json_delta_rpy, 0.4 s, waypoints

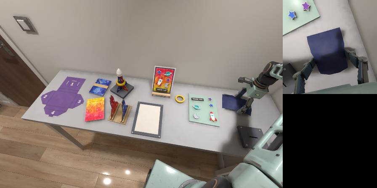R 662 -181 17, 0 0 -100, 100 9 0, 112. Base. Camera -12 168 694, 55 27 -79, 45 -89 0

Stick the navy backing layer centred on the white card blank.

{"arm": {"position": {"x": 0.0, "y": 0.5, "z": 63.0}, "rotation": {"roll": 0.0, "pitch": -0.2, "yaw": 0.0}}}
